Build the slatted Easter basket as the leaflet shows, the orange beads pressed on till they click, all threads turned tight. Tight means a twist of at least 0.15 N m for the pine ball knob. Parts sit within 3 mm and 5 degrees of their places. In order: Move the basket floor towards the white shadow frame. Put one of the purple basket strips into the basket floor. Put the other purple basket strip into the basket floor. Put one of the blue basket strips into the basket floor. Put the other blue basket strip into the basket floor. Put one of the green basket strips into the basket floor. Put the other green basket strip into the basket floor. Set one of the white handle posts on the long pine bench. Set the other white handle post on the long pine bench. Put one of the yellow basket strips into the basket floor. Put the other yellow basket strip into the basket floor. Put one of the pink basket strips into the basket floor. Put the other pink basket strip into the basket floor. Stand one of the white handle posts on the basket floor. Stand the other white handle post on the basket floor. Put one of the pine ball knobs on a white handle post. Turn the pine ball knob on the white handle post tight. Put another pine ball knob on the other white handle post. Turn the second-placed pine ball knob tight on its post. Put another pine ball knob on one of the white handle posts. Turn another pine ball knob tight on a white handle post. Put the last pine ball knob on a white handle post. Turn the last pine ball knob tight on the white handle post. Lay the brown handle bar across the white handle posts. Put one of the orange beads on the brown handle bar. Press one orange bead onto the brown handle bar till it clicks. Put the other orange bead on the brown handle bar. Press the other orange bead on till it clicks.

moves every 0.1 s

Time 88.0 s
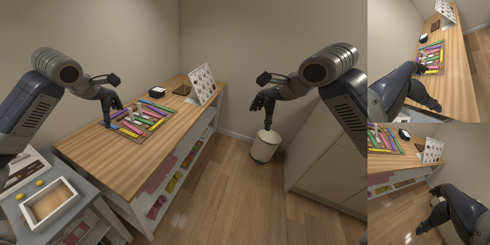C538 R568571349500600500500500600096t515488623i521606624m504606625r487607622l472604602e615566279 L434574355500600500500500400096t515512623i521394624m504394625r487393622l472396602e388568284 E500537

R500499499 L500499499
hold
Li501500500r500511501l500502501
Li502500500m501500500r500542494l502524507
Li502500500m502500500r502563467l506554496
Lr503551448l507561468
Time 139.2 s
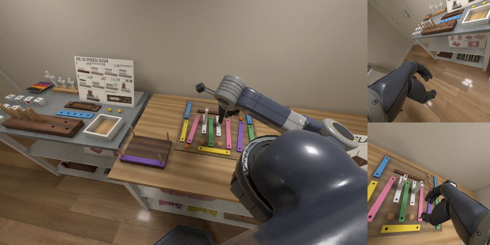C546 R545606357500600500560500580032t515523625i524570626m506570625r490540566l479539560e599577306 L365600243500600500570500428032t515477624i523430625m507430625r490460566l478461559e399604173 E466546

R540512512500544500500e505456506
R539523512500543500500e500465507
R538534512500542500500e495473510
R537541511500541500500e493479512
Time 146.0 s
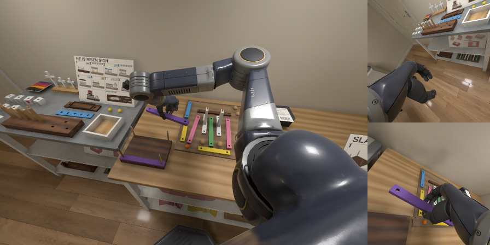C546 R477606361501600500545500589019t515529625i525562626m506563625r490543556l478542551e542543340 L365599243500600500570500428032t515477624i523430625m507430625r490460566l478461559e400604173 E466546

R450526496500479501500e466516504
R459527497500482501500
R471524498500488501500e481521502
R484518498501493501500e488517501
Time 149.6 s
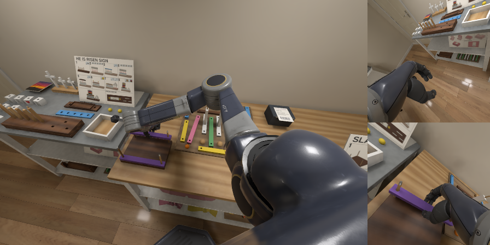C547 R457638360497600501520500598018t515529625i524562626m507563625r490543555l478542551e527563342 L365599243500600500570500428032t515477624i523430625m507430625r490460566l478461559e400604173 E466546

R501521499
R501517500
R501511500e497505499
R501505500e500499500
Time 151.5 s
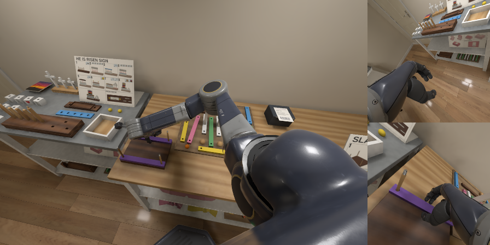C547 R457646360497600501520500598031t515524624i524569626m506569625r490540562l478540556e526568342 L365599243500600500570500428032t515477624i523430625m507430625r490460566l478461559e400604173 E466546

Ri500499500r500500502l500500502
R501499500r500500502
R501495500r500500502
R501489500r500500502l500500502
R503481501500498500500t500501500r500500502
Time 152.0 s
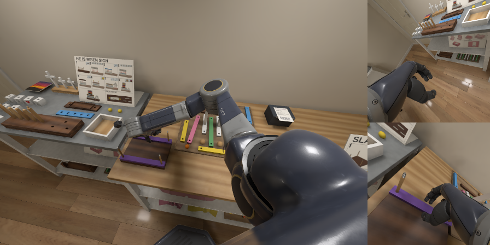C547 R457644360497600501520500598031t515523624i524569626m506569625r490540564l478540558e527567342 L365599243500600500570500428032t515477624i523430625m507430625r490460566l478461559e400604173 E466546

R506476505500495500500
R514479514500488499500l501499501e524481503
R523486524501480498500
R531493532501473497500
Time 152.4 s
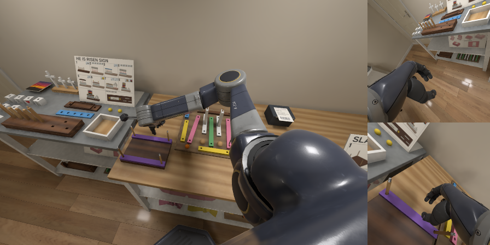C546 R464636368499600501497499600030t515524624i524569626m506569625r490540566l479539560e538559343 L365599243500600500570500428032t515477624i523430625m507430625r490460566l478461559e400604173 E466546

R536498538500468496500e554488494
R538501540500465496500e551486490
R537501539501466496500e541487489
R531500533502471497500e526487491
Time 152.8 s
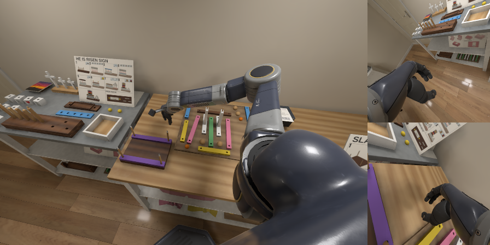C547 R480636385505600503449500586030t515524624i524569626m506569625r490540566l479539560e558554339 L365599243500600500570500428032t515477624i523430625m507430625r490460566l478461559e399604173 E466546

R525499527502477499500e518492493
R523499524502479499500e516501494
R523500523502480499500
R522500523502480499500
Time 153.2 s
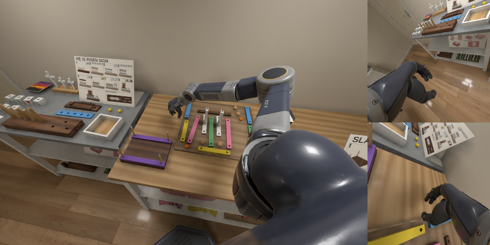C547 R490636396506600507425500566030t515524624i524569626m506569625r490540566l479539560e566554336 L365600243500600500570500428032t515477624i523430625m507430625r490460566l478461559e400604173 E466546

R522500523503480498500
R523500523503479498500e509543494
R525500526503476498500e499549496
R528502528503474498500e486541500
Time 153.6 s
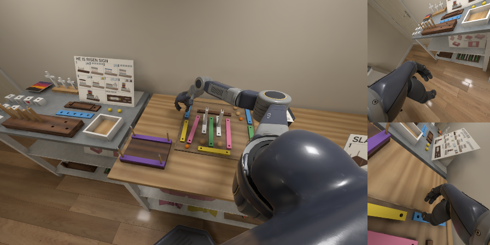C547 R500636408505599512407500538030t515524624i524569626m506569625r490540566l479539560e570571334 L365599243500600500570500428032t515477624i523430625m507430625r490460566l478461559e399604173 E466546

R524506522502478499500e479523505
R516509515502484499500
R508507508502491499500
R503505502
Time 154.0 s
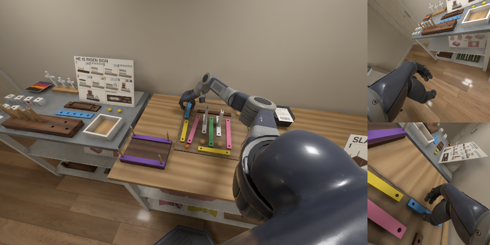C547 R506640414502599515402500518030t515524624i524569626m506569625r490540566l479539560e562579335 L365600243500600500570500428032t515477624i523430625m507430625r490460566l478461559e400604173 E466546

hold
R501500499
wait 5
R500499499
hold
hold
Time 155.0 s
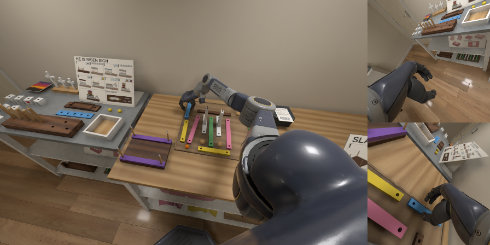C547 R506640414503599515402500518030t515524624i524569626m506569625r490540566l479539560e562579335 L365600243500600500570500428032t515477624i523430625m507430625r490460566l478461559e400604173 E466546

R500504498
R501509497
R501512497
R501512498500501500500
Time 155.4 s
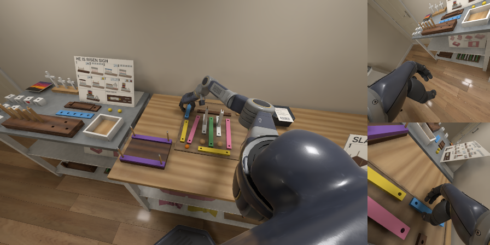C547 R506644413503599515402500518030t515524624i524569626m506569625r490540566l479539560e562581335 L365600243500600500570500428032t515477624i523430625m507430625r490460566l478461559e400604173 E466546

R501511499
R501509499
R502506498
R504504498
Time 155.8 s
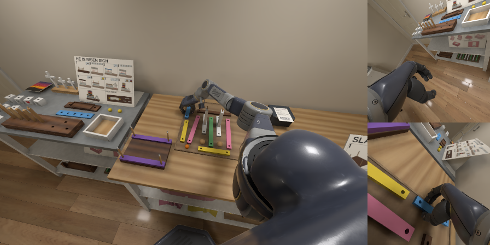C547 R506648413503599515402500519030t515524624i524569626m506569625r490540566l479539560e561583334 L365600243500600500570500428032t515477624i523430625m507430625r490460566l478461559e400604173 E466546

R505503498
R504504498i499499499
hold
R503504499
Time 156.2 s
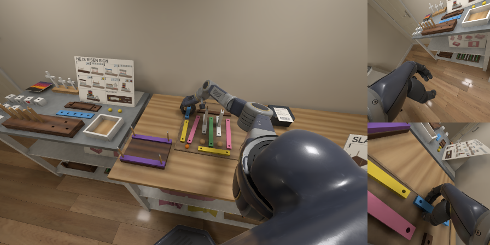C546 R507648413502599516402499519031t515524624i524570626m506569625r490540566l479539560e562584334 L365600243500600500570500428032t515477624i523430625m507430625r490460566l478461559e400604173 E466546

hold
Ri500497500
R503503499
R503499499i500496500
R503494499
R502486499i500499500
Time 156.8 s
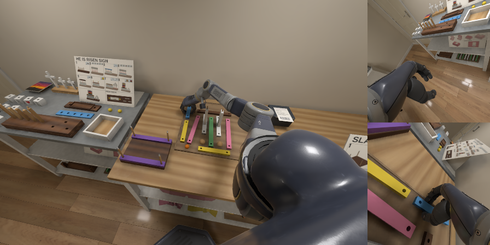C547 R507648413503599515402500519029t515524624i524567625m506569625r490540566l479539560e562583334 L365600243500600500570500428032t515477624i523430625m507430625r490460566l478461559e400604173 E466546

R501481499i500501500e504488503
R500482499i500502500
R500487499
hold
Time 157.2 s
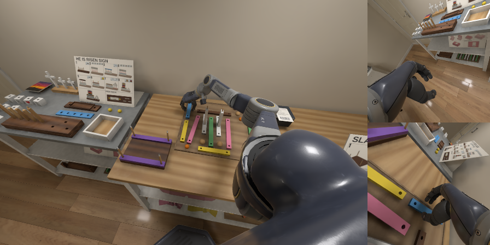C547 R508641413503599515402500519030t515524624i524569625m506569625r490540566l479539560e564579334 L365599243500600500570500428032t515477624i523430625m507430625r490460566l478461559e400604173 E466546

R500498499
hold
hold
hold
R501498501502499500500
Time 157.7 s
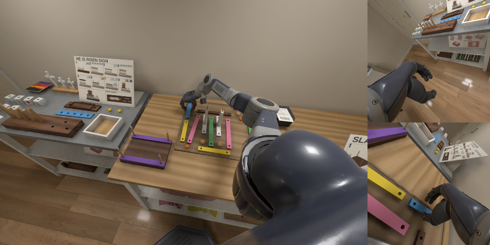C547 R507640413503599515402500519030t515524624i524569625m506569625r490540566l479539560e564579334 L365599243500600500570500428032t515477624i523430625m507430625r490460566l478461559e400604173 E466546

R501497504504498499500
R501498507507497499500
R501499508509497499500
R502501505506498499500
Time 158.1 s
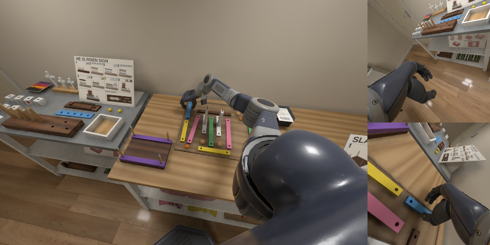C547 R508640416504597525401500515030t515524624i524569625m506569625r490540566l479539560e565580334 L365599243500600500570500428032t515477624i523430625m507430625r490460566l478461559e400604173 E466546

R501502503503499499500
hold
hold
hold
hold
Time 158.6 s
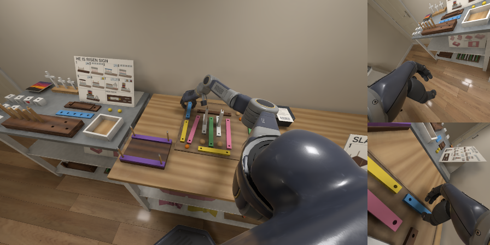C547 R508640417504596527401501514030t515524624i524569625m506569625r490540566l479539560e564580334 L365599243500600500570500428032t515477624i523430625m507430625r490460566l478461559e400604173 E466546

hold
R501504500495500501500
R501509500491500502500
R500512500492500502500
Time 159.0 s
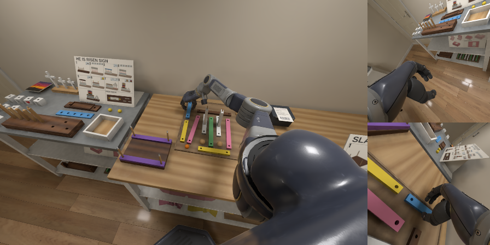C547 R508643417502598519401500514030t515524624i524569625m506569625r490540566l479539560e560580336 L365599243500600500570500428032t515477624i523430625m507430625r490460566l478461559e400604173 E466546

R500514499495500501500
R501512499
R502509499
R502506498
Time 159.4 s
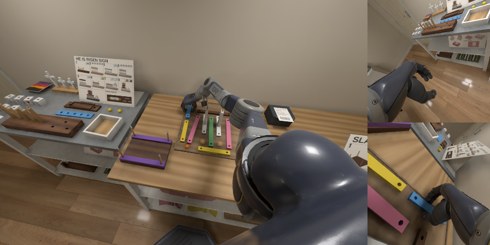C547 R509648417502599516401500514030t515524624i524569625m506569625r490540566l479539560e555582337 L365599243500600500570500428032t515477624i523430625m507430625r490460566l478461559e400604173 E466546

R502504498
hold
hold
Rt500505500i500496500m500495500
Ri500495500
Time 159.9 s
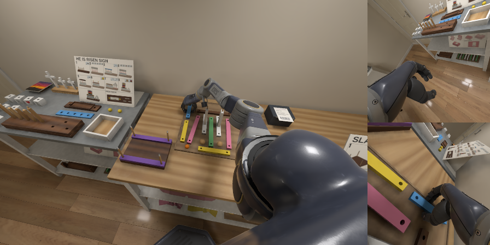C547 R509649417502599516401500514029t515525624i524569625m506568626r490540566l479539560e554583337 L365599243500600500570500428032t515477624i523430625m507430625r490460566l478461559e400604173 E466546

Rt500505500i500495500m500494500
Rt500505500i500495500m500494500
Rt500500499i500495500m500500499
Rt500502499i500499500m500498499
